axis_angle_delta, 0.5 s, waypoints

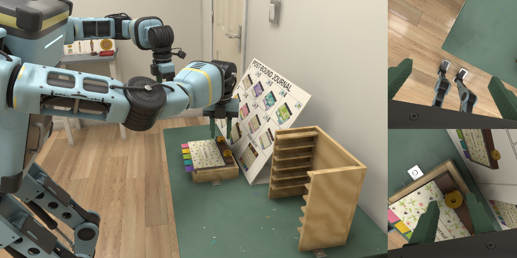R 594 2 83, -1 0 -100, 95 -31 -1, 40. L 434 225 161, 0 0 -100, 27 -96 0, 110. Base. Camera 390 -822 543, 12 88 -46, 99 -16 -3

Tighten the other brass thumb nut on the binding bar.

right position: -3.7 -6.4 5.5
left position: 0.0 0.0 0.0
base: 0.0 0.0 0.0
